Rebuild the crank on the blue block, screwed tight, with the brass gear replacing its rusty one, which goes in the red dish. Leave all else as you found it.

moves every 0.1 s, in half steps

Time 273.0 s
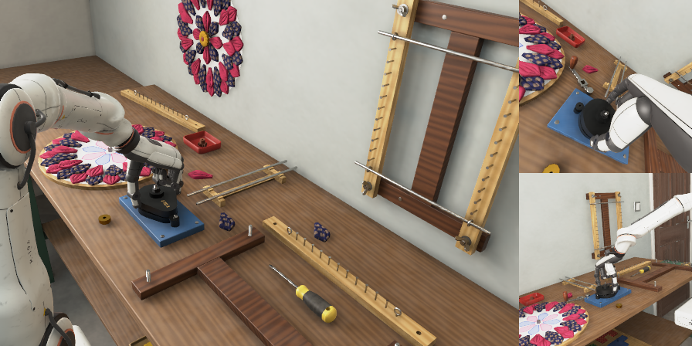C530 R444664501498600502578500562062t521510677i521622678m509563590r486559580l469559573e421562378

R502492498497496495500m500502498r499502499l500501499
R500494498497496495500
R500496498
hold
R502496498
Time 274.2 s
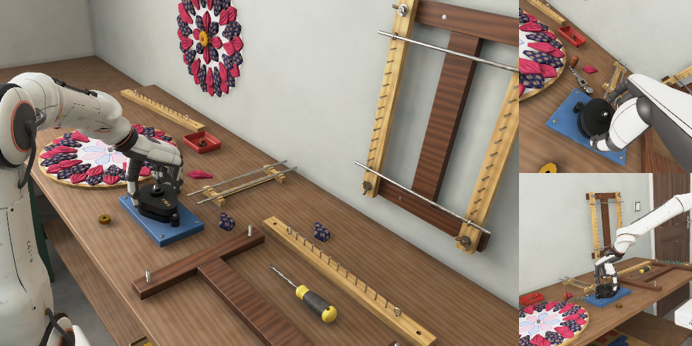C530 R444663501502600500577498564062t521510677i521622678m509564589r485560580l469560573e421562378

hold
hold
hold
R500500498
R500502498
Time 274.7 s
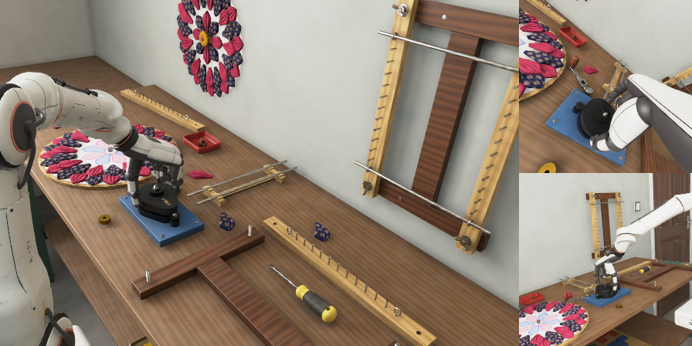C530 R444663500502600500576498565062t522510677i521622678m509564589r485560580l469560573e421562378

R500506498
R500506498
R502506498t501542494r500501499
R502504498
R500504498
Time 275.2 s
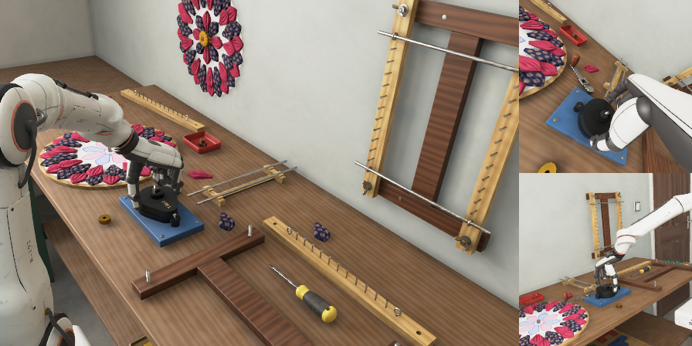C530 R444665500502600500576499565062t521510677i521622678m509564589r486561579l469560572e421562379

hold
hold
R500494498
R502490498
R502486498
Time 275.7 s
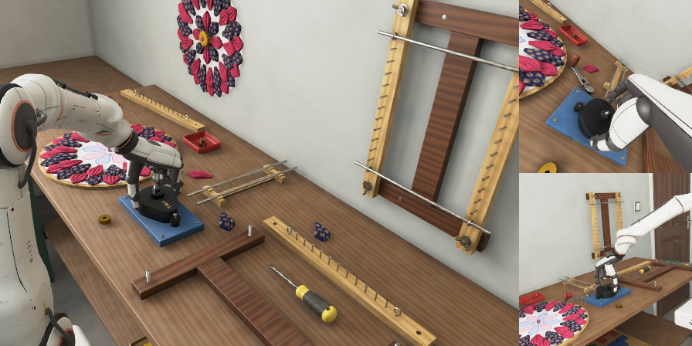C530 R444665500502600500576498565062t521510677i521622678m509564589r486561579l469560572e421562379

R500486498
R500488498
hold
hold
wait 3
R500496498500502500500
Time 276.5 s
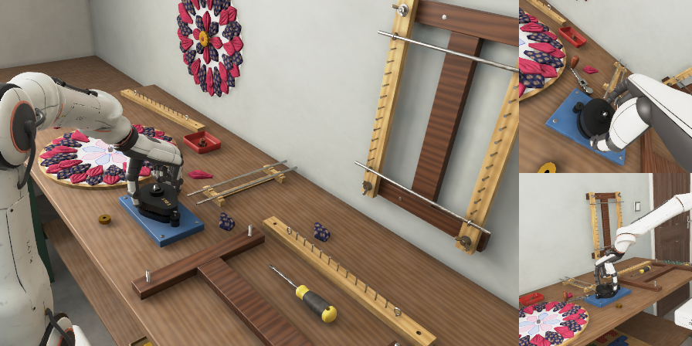C530 R444663500502600500576498565062t521510677i521622678m509564589r486561579l469560572e421562378

hold
hold
R500498498
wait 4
R498498498
hold
hold
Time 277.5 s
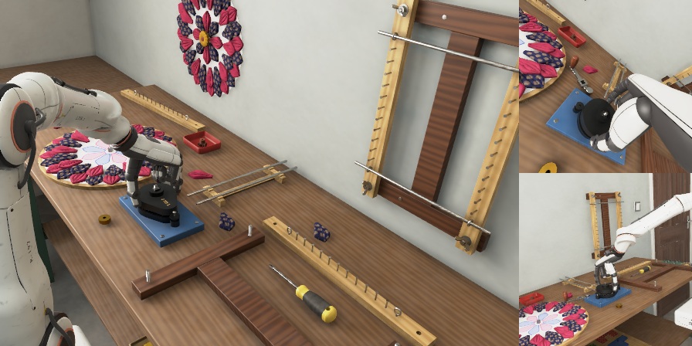C530 R444663500502600500577499564062t521510677i521622678m509564589r486561579l469560572e421562378

hold
R500500498
R500504498
R500508498
R500506498
R500504498
